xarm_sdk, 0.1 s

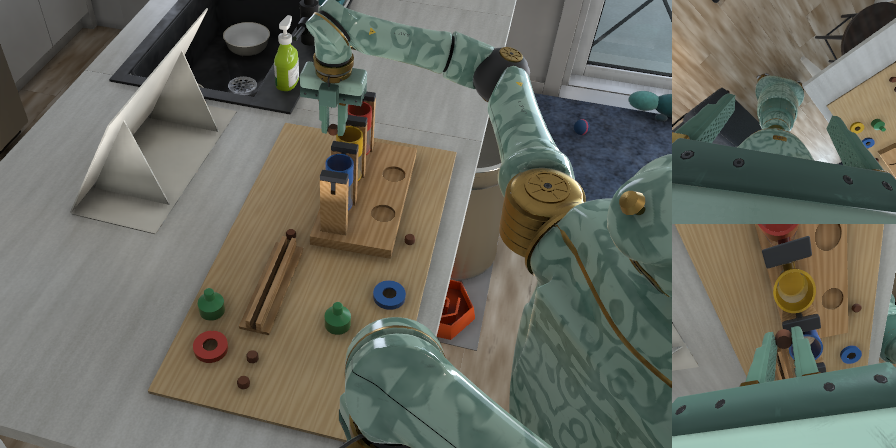R 169 -693 1126, 0 -1 -100, -80 60 0, 19. L 435 49 1297, 0 0 -100, 0 -100 0, 110. Base. Camera 599 312 1983, -28 -64 -71, -92 40 0
right.set_servo_cartesian([169.3, -692.8, 1125.9, -179.8, -0.4, -127.1])
right.set_gripper_position(151)
left.set_servo_cartesian([434.7, 48.8, 1297.1, -180.0, 0.0, 0.1])
left.set_gripper_position(850)
base.move(0.0, 0.0, 0.0)

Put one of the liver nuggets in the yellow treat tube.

right.set_servo_cartesian([138.7, -705.4, 1124.7, -179.8, -0.4, -126.6])
right.set_gripper_position(134)
left.set_servo_cartesian([435.1, 49.1, 1297.4, -180.0, 0.0, 0.1])
base.move(0.2, 0.1, 0.0)
